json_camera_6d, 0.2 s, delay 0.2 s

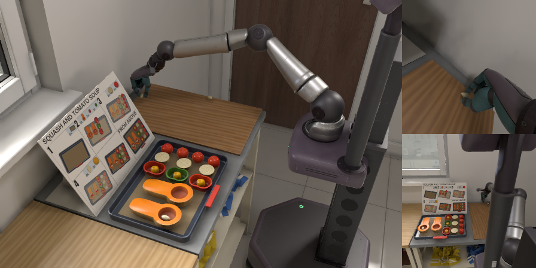R -245 -165 1820, -1 78 63, -97 -16 19, 4, tips 15 32 125, 16 58 126, 6 44 71, -10 40 63, -21 40 57. Base. Camera 1080, 1 -78 -63
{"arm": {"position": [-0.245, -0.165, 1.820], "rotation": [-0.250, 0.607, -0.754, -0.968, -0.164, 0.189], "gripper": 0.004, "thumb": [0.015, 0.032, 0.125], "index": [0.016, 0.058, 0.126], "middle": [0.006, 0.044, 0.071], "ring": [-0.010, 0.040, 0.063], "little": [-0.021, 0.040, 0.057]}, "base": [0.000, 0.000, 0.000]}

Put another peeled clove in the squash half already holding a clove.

{"arm": {"position": [-0.186, -0.122, 1.728], "rotation": [0.009, 0.629, -0.777, -1.000, 0.019, 0.004], "gripper": 0.000, "thumb": [0.015, 0.035, 0.124], "index": [0.016, 0.054, 0.125], "middle": [0.007, 0.044, 0.072], "ring": [-0.010, 0.040, 0.063], "little": [-0.021, 0.039, 0.058]}, "base": [0.000, 0.000, 0.000]}
